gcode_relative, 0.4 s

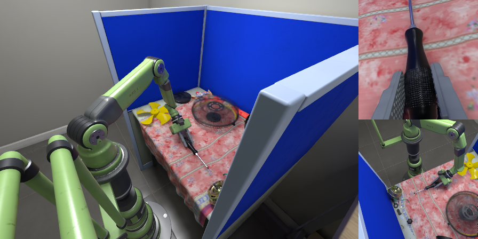R 385 -2 13, 0 -76 -64, -100 0 0, 32. Camera 47 -410 646, 42 63 -65, 83 -56 0

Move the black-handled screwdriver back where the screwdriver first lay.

G91 G1 X-5.2 Y-28.0 Z48.6 A5.3 B-24.7 C-23.1 S0.3
